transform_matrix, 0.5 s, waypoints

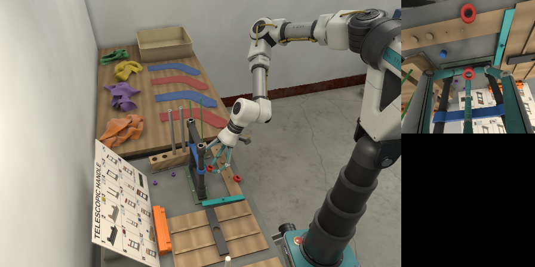R 507 -185 97, 43 6 -90, 45 85 27, 28, tips 0 -19 198, 18 11 199, -18 10 199. Base. Camera 610 594 951, -6 -76 -65, -100 10 -2
matrix: -0.783 0.452 0.428 0.507 0.522 0.851 0.057 -0.185 -0.338 0.268 -0.902 0.097; gripper: 0.028; thumb: 0.000 -0.019 0.198; index: 0.018 0.011 0.199; middle: -0.018 0.010 0.199
base: 0.000 0.000 0.000

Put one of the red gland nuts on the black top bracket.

matrix: -0.936 0.201 0.290 0.457 0.240 0.965 0.106 -0.143 -0.259 0.169 -0.951 0.201; gripper: 0.013; thumb: 0.000 -0.008 0.195; index: 0.002 0.000 0.194; middle: -0.002 0.002 0.194
